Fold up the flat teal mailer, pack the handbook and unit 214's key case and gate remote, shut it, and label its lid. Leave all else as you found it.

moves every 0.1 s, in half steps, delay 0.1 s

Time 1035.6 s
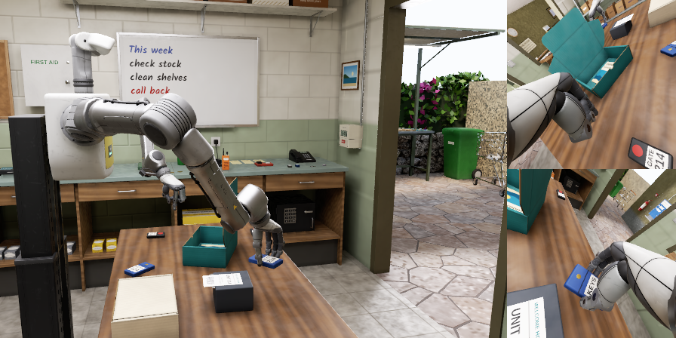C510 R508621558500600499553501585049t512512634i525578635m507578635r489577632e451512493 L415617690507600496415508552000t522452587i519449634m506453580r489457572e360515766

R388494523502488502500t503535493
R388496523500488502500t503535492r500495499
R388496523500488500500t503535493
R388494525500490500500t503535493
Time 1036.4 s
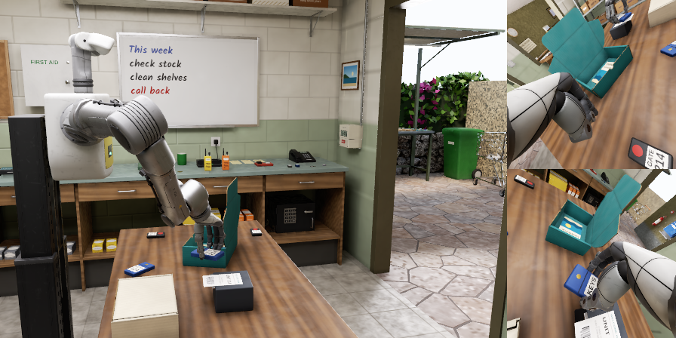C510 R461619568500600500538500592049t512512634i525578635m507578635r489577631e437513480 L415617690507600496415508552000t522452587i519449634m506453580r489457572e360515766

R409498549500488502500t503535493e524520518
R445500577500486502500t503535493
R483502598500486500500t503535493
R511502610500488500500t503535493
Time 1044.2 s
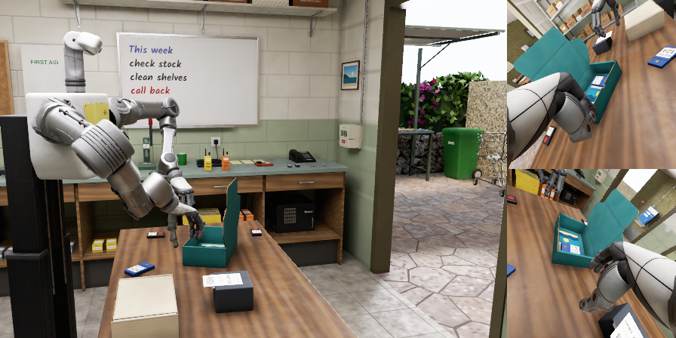C510 R444614579505600507561492579067t512509634i525592635m507592635r488592631e418526477 L427617672506600494431508572000t522452587i519449634m506453580r489457572e393514759

L428516539504532502500
L430516537504532502500
L444512531502526502500
L460510522502520502500
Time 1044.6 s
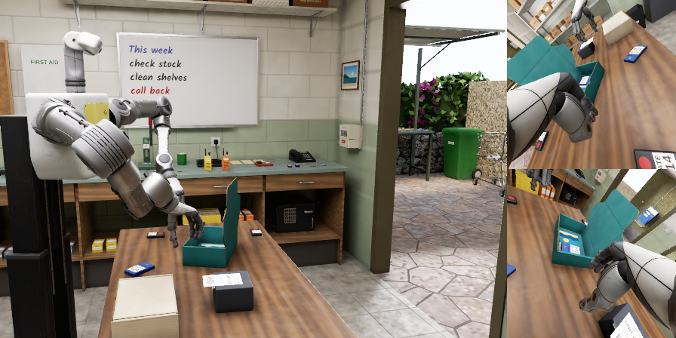C510 R444614579505600507561492579067t512509634i525592635m507592635r488592631e418526477 L414620678504600496446506584000t522452587i519449634m506453580r489457572e383513762

L466508516502516504500
L468508516502514504500
L462508520504516502500
L456510524504520502500
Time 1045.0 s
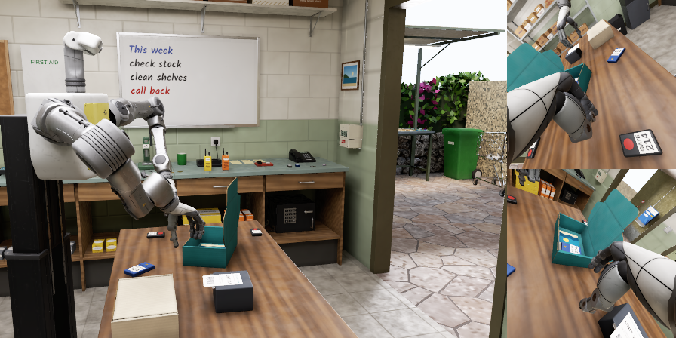C510 R444614579505600507561492579067t512509634i525592635m507592635r488592631e418526477 L407622683502600497457504590000t522452587i519449634m506453580r489457572e373514764

L452510525502522502500
L446512529502524502500
L440514533504528500500
L452510525504522500500
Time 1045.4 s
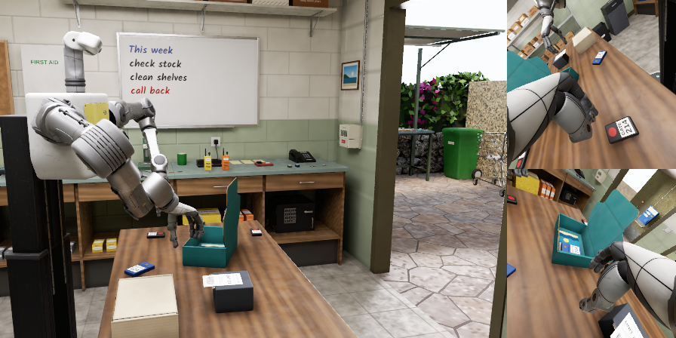C510 R444614579505600507561492579067t512509634i525592635m507592635r488592631e418526477 L397625688500600499472501596000t522452587i519449634m506453580r489457572e361515766

L476504510
hold
hold
hold
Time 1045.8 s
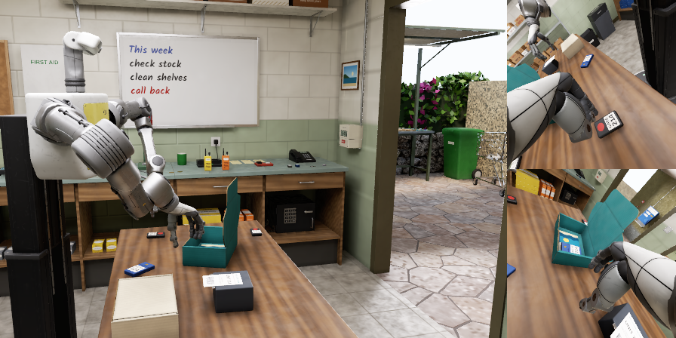C510 R444614579505600507561492579067t512509634i525592635m507592635r488592631e418526477 L391626691500600500481500598000t522452587i519449634m506453580r489457572e358514766

hold
Lt500500501i500498501
L498498500t499499510i499487504m500500507r500500502
Lt495511535i500467505m499491529r500500519
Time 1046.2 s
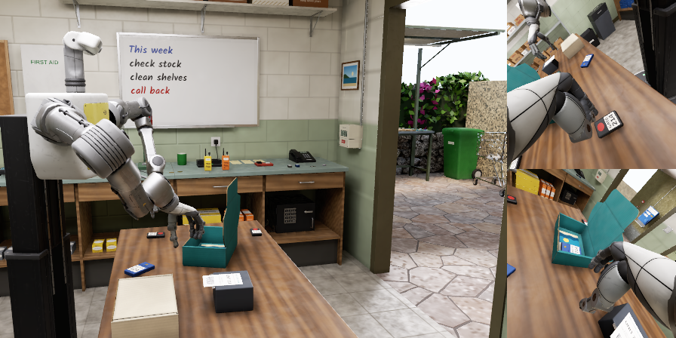C510 R444614579505600507561492579067t512509634i525592635m507592635r488592631e418526477 L391626691500600500481500598000t522452587i519448635m506453580r489457572e358514766

Lt489538546i502455503m499463549r498484546
Lt488556533i506454497m500439544r498450556
Lt492542513i506469495m501445524r499437538
Lt496524500m502472505r501452513
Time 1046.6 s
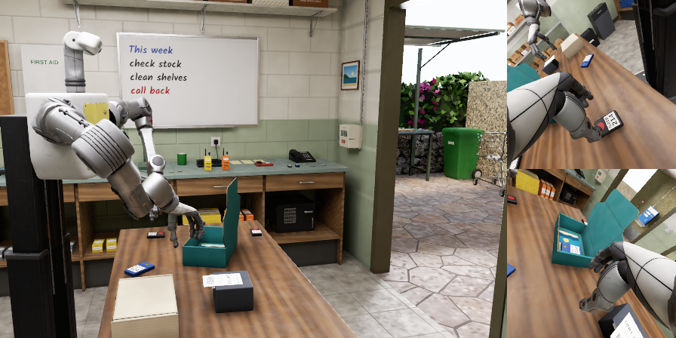C510 R444614579505600507561492579067t512509634i525592635m507592635r488592631e418526477 L391626691500600500481500598076t511495635i522397637m505408634r487427628e358514766

Lt499509499m501488500r502475500
Lt499505499i501499500r501488499
Lm500496500
L498510500t501496501i500506501m500504500r500502499
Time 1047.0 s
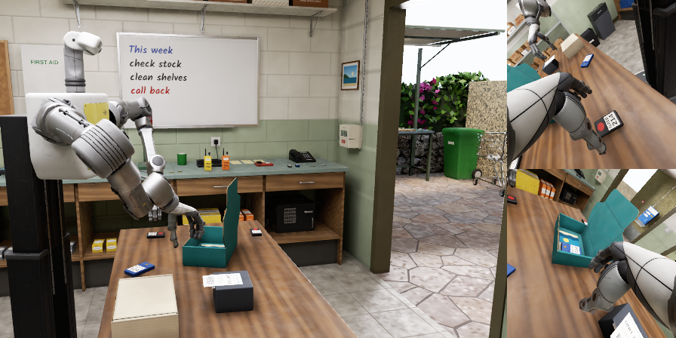C510 R444614579505600507561492579067t512509634i525592635m507592635r488592631e418526477 L391626691500600500481500598104t509510633i525387635m507388635r489389632e358514766

Re502500502 L500546500t501492501i500509501m500509500r500508500e494552500
L500576500500498500500t502489500i500511500m500511500r500511500
L500584500t502490500i500510500m500511500r500511500
L498574500t502491500i500510500m500511500r500511500
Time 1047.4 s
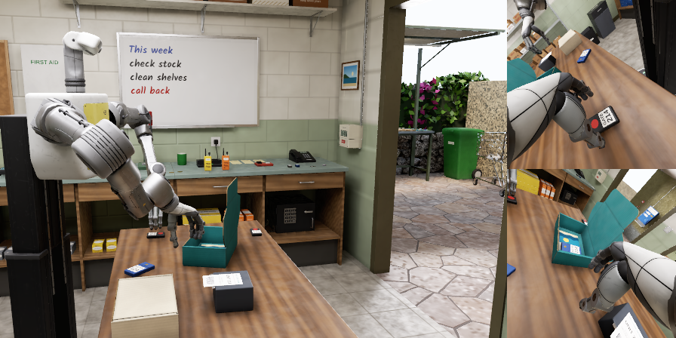C510 R444614579505600507561492579067t512509634i525592635m507592635r488592631e418526477 L391638691500600500480500598086t510500634i525399636m507397635r489397632e357524766

L498552500t501496500i500505500m500505500r500504500
L498530498t501496500i500504500m500505500r500504500
L498512498t501496500i500502500r500503500
Lt500494500i500503500
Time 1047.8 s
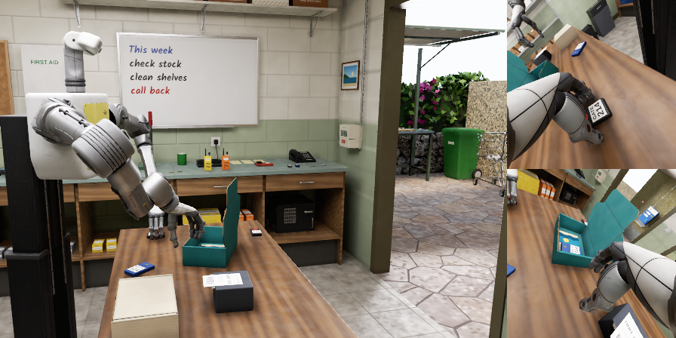C510 R444614579505600507561492579067t512509634i525592635m507592635r488592631e418526477 L391648691500600500480500598071t511493634i525406636m507406635r489405632e356535764

Lt501482499i500510500m500506500r500501500
Lt502471496i499517499m500510499
Lt499504500i500498500m500499500
Li500491500
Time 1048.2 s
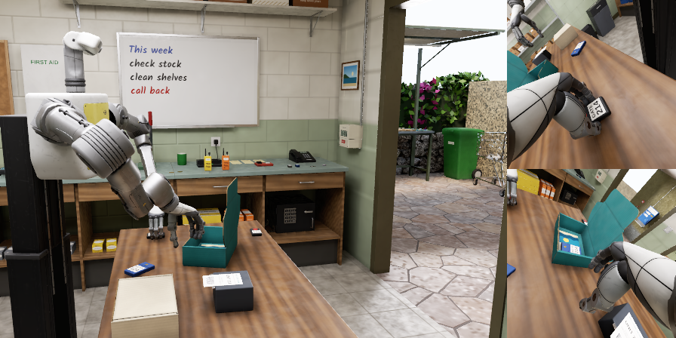C510 R444614579505600507561492579067t512509634i525592635m507592635r488592631e418526477 L391648692500600500480500598043t515474633i524416636m507414635r489407632e356535764

Lt497519501i501490500
Lt499507500i500496500m500498500
L500498500t500501500i500500499
Li500501500
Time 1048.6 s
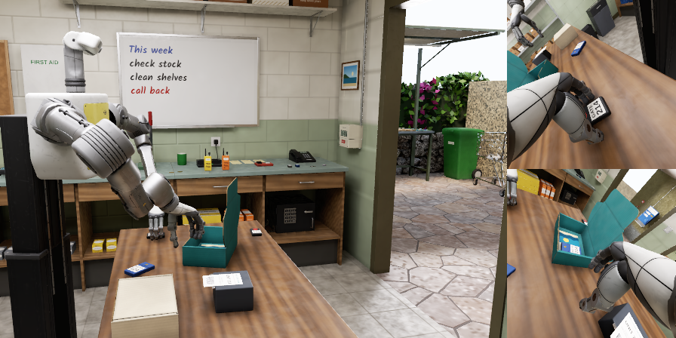C510 R444614579505600507561492579067t512509634i525592635m507592635r488592631e418526477 L391648692500600500480500598069t512492634i525406636m507407635r489407632e356535764

Li500501500
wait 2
Lt500498500i500502500m500502500r500502500
Lt501496500i500505500m500505500r500505500
hold
Lt501496500i500505500m500505500r500505500
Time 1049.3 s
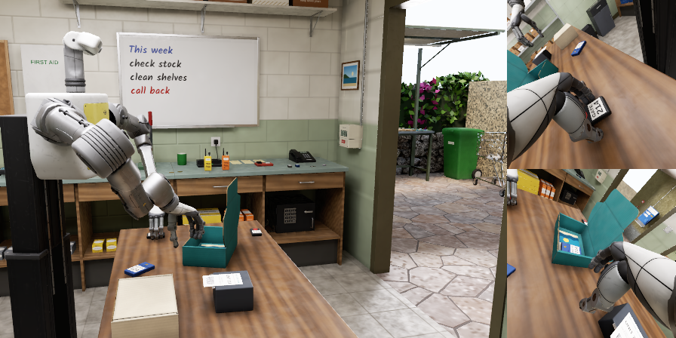C510 R444614579505600507561492579067t512509634i525592635m507592635r488592631e418526477 L392648692500600500480500598061t512488634i525411635m507411635r489410632e356535764

Lt501496500i500505500m500505500r500505500
Lt501496500i500505500m500505500r500505500
Lt501496500i500505500m500505500r500505500
Lt501496500i500505500m500505500r500505500
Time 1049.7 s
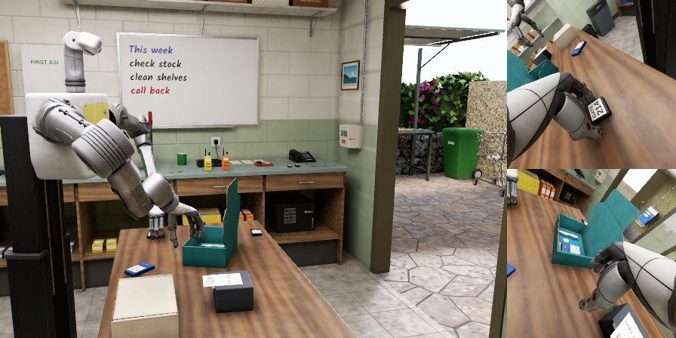C510 R444614579505600507561492579067t512509634i525592635m507592635r488592631e418526477 L392648692500600500480500598051t513483634i525417635m507417635r489416632e356535764

Lt501496500i500505500m500505500r500505500
Lt501496500i500505500m500505500r500506500
Lt500501500i500505500m500505500r500506500
Lt501491499i500504499m500501499r500502499
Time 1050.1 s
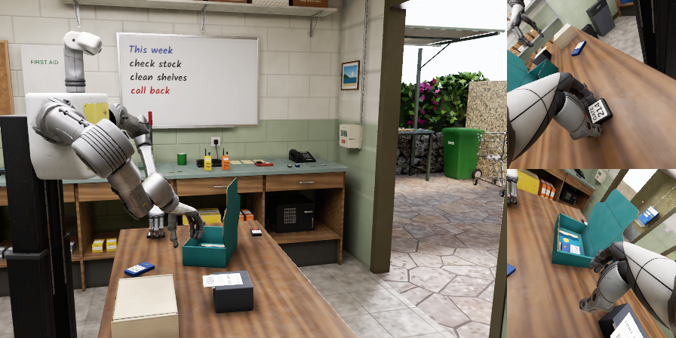C510 R444614579505600507561492579067t512509634i525592635m507592635r488592631e418526477 L392648692500600500480500598043t513481634i525422636m506422636r489422632e356535764

Lt502478496i499509498m500503499r500503499
Lt503465491i499514496m500506498r500504499
L498484498500494500500t503468491i499516496m500508498r500504499
L498442498500480500500t503467490i498518495m500510497r500505499
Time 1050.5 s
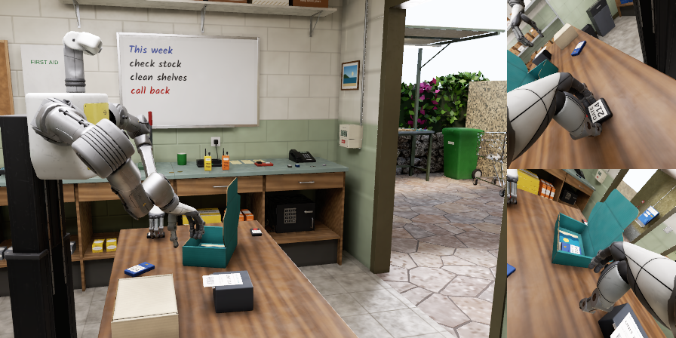C510 R444614579505600507561492579067t512509634i525592635m507592635r488592631e418526477 L392648692500600500480500598041t514479634i525423635m507422635r489422632e356535764

L500406498500468500500t503468491
L506392494500462500500t503468491
L516404486500462500500t503468491
L534430476500466498500t503468490
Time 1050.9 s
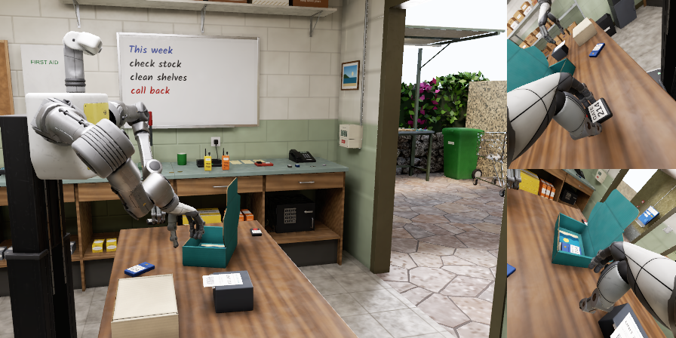C510 R444614579505600507561492579067t512509634i525592635m507592635r488592631e418526477 L392629691499600500458499591040t514479634i524423635m507422635r489422632e355520766

L548456469500468498500t503468490
L566476461498466498500t503468490
L581488451500464500500t503468491
L591496443500462500500t503468491
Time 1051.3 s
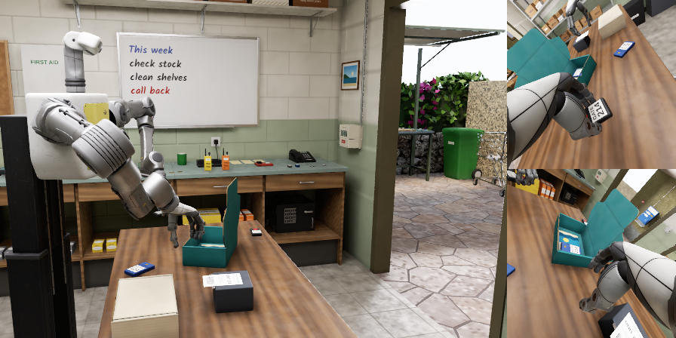C510 R444614579505600506561492579067t512509634i525592635m507592635r488592631e418526477 L404621684500600500437500578040t514479634i524423635m507422635r489422632e363513765

L593498439502462498500t502468491
L595498437500462498500t502468491
L597496437500462498500t502468491
L599496439500462498500t502468491i499518495
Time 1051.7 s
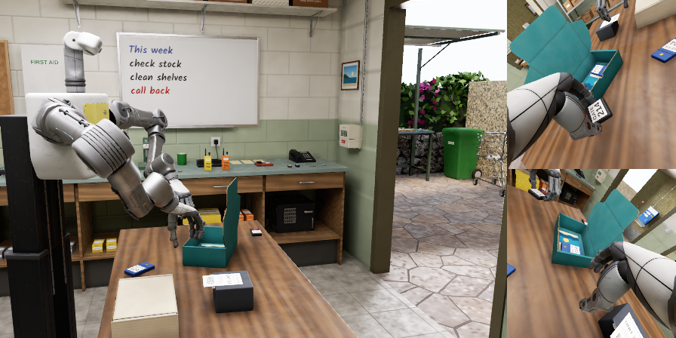C510 R444614579505600506561492579067t512509634i525592635m507592635r488592631e418526477 L425621673499600500418499558040t514479634i524423635m507422635r489422632e378528763

L599496439502462498500t502468491
L597496437502462496500t502468491
L599496437500460496500t502468491
L593504441500462498500t502468491
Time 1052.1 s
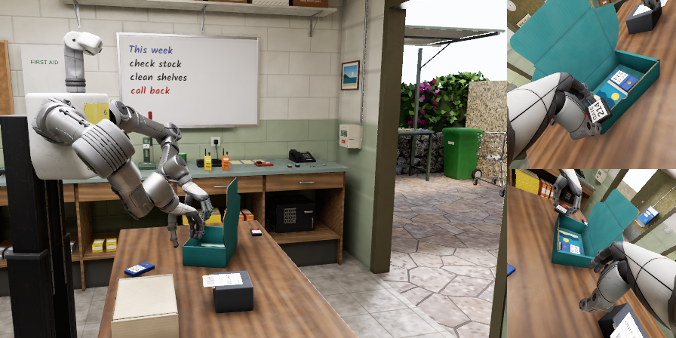C510 R444614579505600506561492579067t512509634i525592635m507592635r488592631e418526477 L445621661499600500406499534040t514479634i525423635m507422635r489422632e396545753

L585514447500466498500t502468491
L560514461500476496500t502468491
L528506482t502468491
Lt502468491
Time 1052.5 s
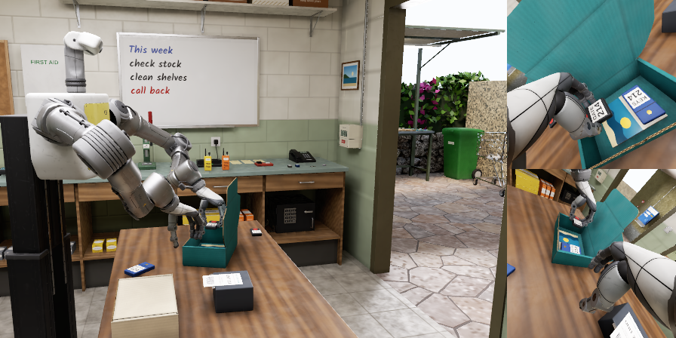C510 R444614579505600507561492579067t512509634i525592635m507592635r488592631e418526477 L461624652499600500401499514040t514479634i525423635m507422635r489422632e410557740

L498498500t502468491
Lt502468491
L502524500t502468491m499510497
L502560500t502468491
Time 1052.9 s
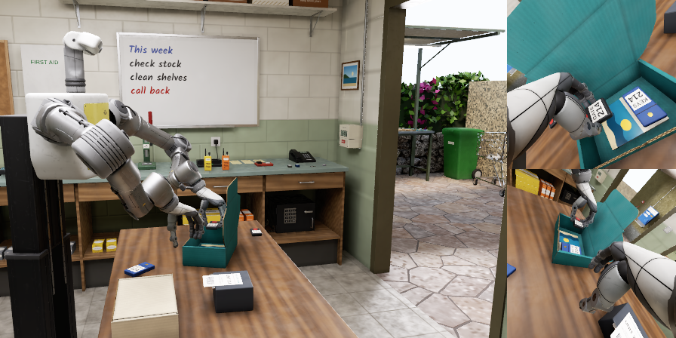C510 R444614579505600507561492579067t512509634i525592635m507592635r488592631e418526477 L461624652500600500401500513040t514479634i525423635m507422635r489422632e410558739

L500580498t502468491e488542482
L498578500t502468491e488538482
L498562500t502468491e490530486
L498542500t502468491
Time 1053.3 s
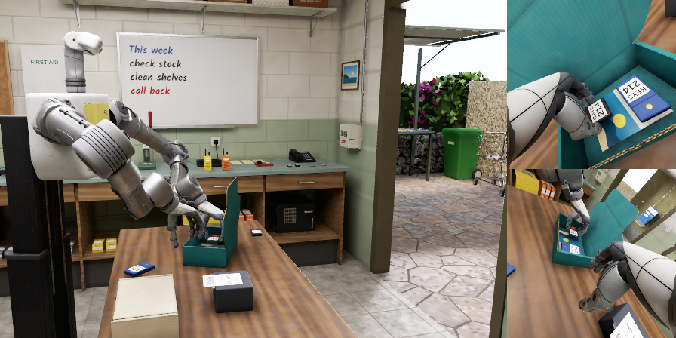C510 R444614579505600507561492579067t512509634i525592635m507592635r488592631e418526477 L461640652500600500401500513040t514479634i525423635m506422635r489422632e408565736

L498520500t502468491
L496506500t502468491
Lt502468491
L498498500t502468491
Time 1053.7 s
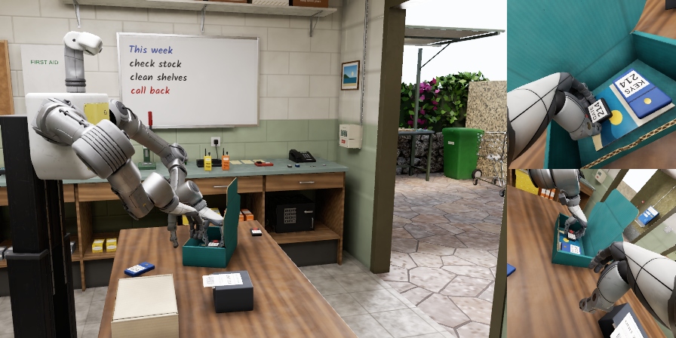C510 R444614579505600507561492579067t512509634i525592635m507592635r488592631e418526477 L461644652500600500401500513040t514479634i525423635m506422635r489422632e406568735

Lt502468491
Re492514496 Lt501468491
Re476536488 Lt501468491
Re466548484 Lt501468491
Re462554484 Lt501468491
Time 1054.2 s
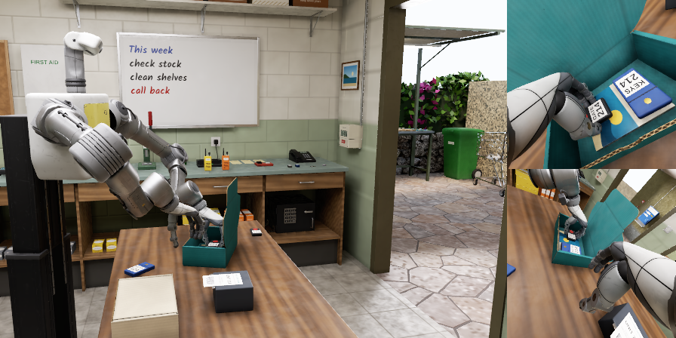C510 R444614579505600507561492579067t512509634i525592635m507592635r488592631e416529476 L461644652500600500401500513040t514479634i525423635m506422635r489422632e406568735

Re460558486 Lt501468491
Re460560490 Lt501468491
Re460560494 Lt501468491
Re466550498 Lt501468491
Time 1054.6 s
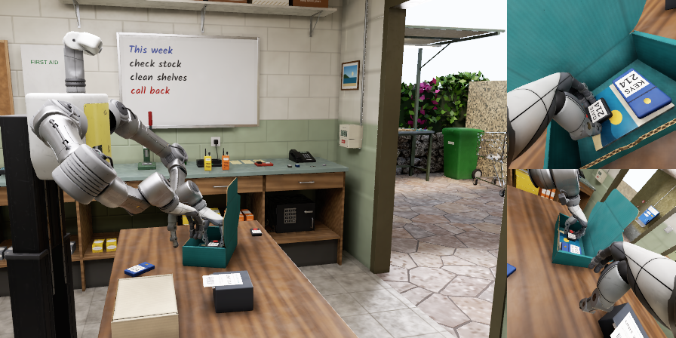C510 R444614579504600507561492579067t512509634i525592635m507592635r488592631e408541473 L461644652500600500401500513040t514479634i525423635m506422635r489422632e406568735

Lt501468491
Lt501468491
Lt501468491
Lt501468491
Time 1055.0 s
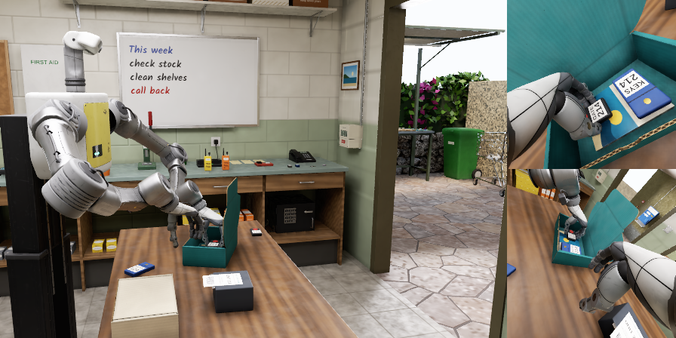C510 R444614579505600507561492579067t512509634i525592635m507592635r488592631e403547473 L461644652500600500401500513040t514479634i525423635m506422635r489422632e406568735

Ri500501500m499501500r500501500 Lt501471492i499516496m500509497
R508482514506504492500t499497500i500504500m499505500r500504500 Lt500487498i499507499m500504499r500502500
R522460530516510484500t499494500i500507500m500507500r500507500 Lt500501500i500499500m500500501r500499500
R530446542520512478500 L496468500m500499500
R532444546522514476500 L494424500i500499500r500499500
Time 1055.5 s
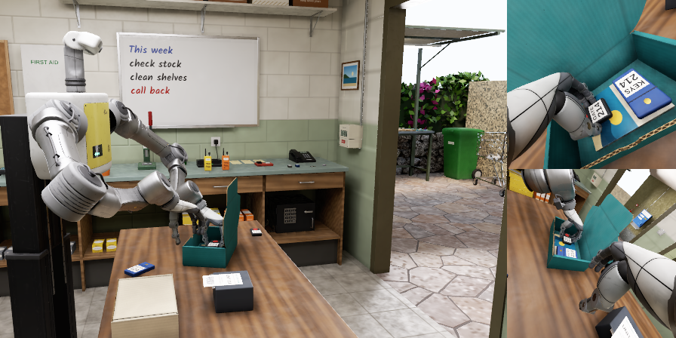C510 R447610582510599511563485576073t511506634i525596636m506596635r488596631e402550473 L461644652500600500401500513042t514480634i525422636m506422636r489422632e406568735

R535444548522514476500 L490396500t500499500i500499500m500499500r500499500e522450520
R534444546522514476500 L486394498t500501500i500498500m500498500r500498500e526446518
R534444546524514474500 L484420494500510502500t499505500i500495500m500494500r500494500
R534446546524514474500 L482454490500524502500t499507500i500492500m500492500r500491500
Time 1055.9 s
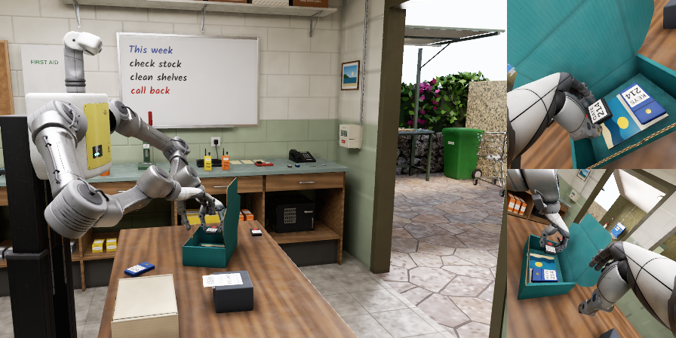C510 R455598592527593524565463566079t511503634i525599635m507599635r488599631e401562478 L460626652501600500401501513045t513482634i525420636m506420636r489420632e409560739

R534446546522514474500 L482480490500534500500t499508500i500490500m500490500r500490500
R535446548522514474500 L480490488500536500500t499508500i500489500m500489500r500490500
R533446548522514476500 L480494488500536500500t499509500i500489500m500489500r500489500
R533448548522514476500e501562570 L478494486498536500500
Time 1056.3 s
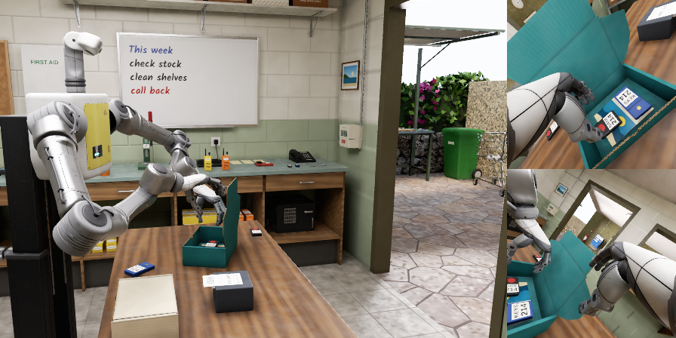C510 R463586602546582535563442552079t511503634i525599635m507599635r488599631e399576489 L456620649500600500406500534065t512490634i525409636m506409636r489409632e409553742

R524462534516510482500 L476496486498538500500
R508482514508504490500 L476496486498538500500
L476496484500536500500
L476496482500536500500e514470504
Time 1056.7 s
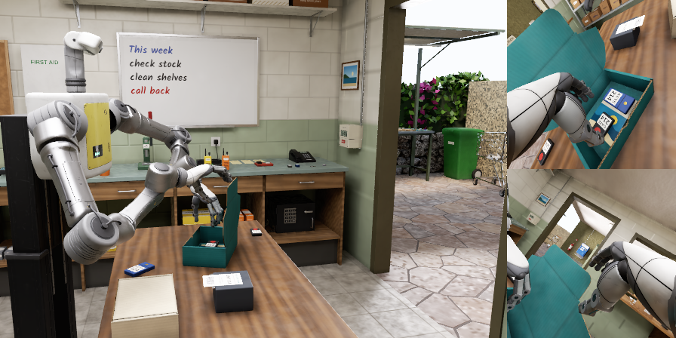C510 R469578610557571540559430541080t511503634i525599635m507599635r488599631e399585499 L452619647501600500419501558079t511496634i525402636m506401636r489401632e409548745

L476496484498536500500e514468502
L476496486498536500500
L476496486500536500500
R498498500 L476498486500538500500
